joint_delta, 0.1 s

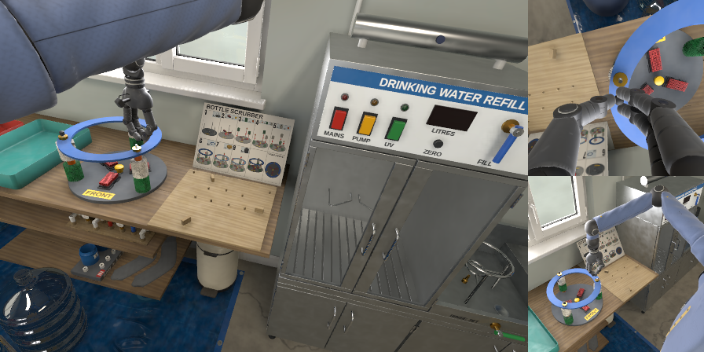R joints 104 37 -115 101 -72 8 90, 776 -227 249, -1 -1 -100, 47 88 -1, 0, tips 0 -12 176, 15 9 177, -15 13 178. Torso joints 827. Base. Camera -155 -596 760, 82 -8 -57, -1 -99 11

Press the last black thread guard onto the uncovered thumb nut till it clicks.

R500501501503500499502499t500506497i500497499m500493497 B500500500
